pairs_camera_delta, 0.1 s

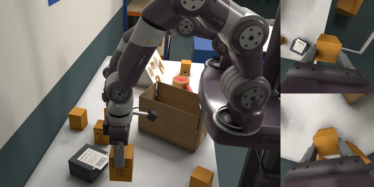R -138 93 1393, -3 86 51, 48 46 -75, 65. L -57 176 821, -2 86 51, -5 51 -86, 65. Base. Camera 1630, 3 -86 -51

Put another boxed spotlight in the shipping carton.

R: position x=+0 y=+1 z=+0 rotation rx=+0.1 ry=+0.0 rz=+0.0 grip=-8 | L: position x=+0 y=-1 z=+0 grip=-8 | base forward=+0 left=+0 turn_left=+0.0
